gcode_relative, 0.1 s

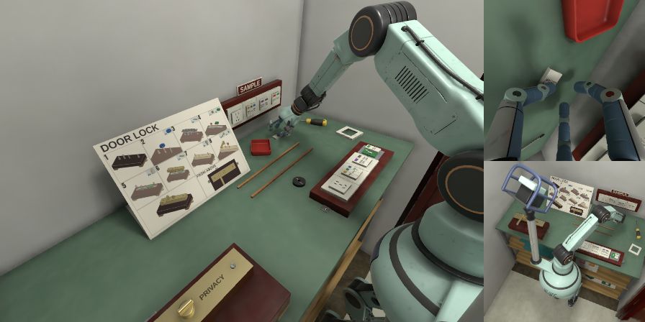R 662 -197 36, 60 16 -78, 79 4 61, 35, tips 0 -24 146, 23 13 147, -22 13 146. Base. Camera 27 482 547, 65 -47 -60, -63 -78 -6

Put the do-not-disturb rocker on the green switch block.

G91 G1 X0.0 Y0.0 Z0.0 A0.0 B0.0 C0.0 S38.8
